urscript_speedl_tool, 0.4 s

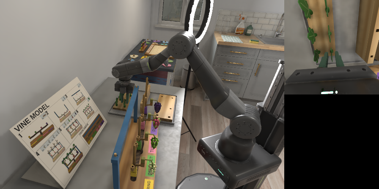R -79 629 978, 0 100 0, 97 0 -22, 22. Base. Camera 692, 2 51 86, 100 -4 0

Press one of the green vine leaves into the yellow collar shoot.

speedl(in_tool([0.000, 0.000, 0.000, 0.00, 0.00, 0.00]), a=5)
rq_move(255)
set_base([0.000, 0.000, 0.000])
